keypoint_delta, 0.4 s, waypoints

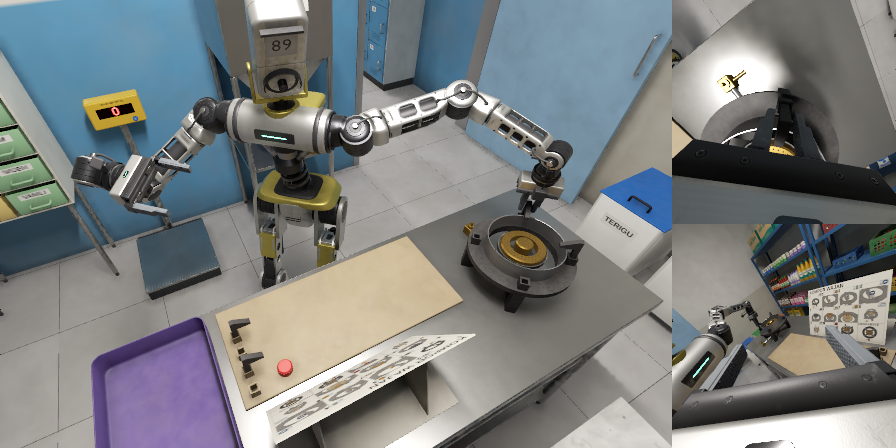R -366 544 647, 97 10 -20, -22 28 -93, 110. L 575 773 833, 5 99 13, 95 0 -32, 26. Base. Camera 946, 0 71 70, 100 1 0

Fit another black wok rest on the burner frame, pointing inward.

R500500500 L500485499500500502500500502 B500500500
